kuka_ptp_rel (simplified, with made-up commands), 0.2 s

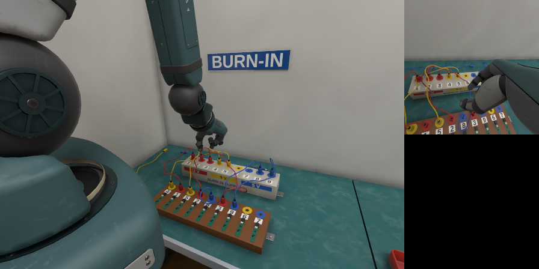R joints -16 28 143 -31 44, 456 152 230, 6 45 -89, 95 -30 -9, 14, tips 15 27 124, 15 67 125, 6 44 75. Torso joints 798. Base. Camera 62 -236 508, 64 66 -39, 70 -71 -6

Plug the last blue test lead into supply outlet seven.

PTP_REL {A1 -2.55, A2 3.90, A3 0.03, A4 -11.81, A5 0.78}
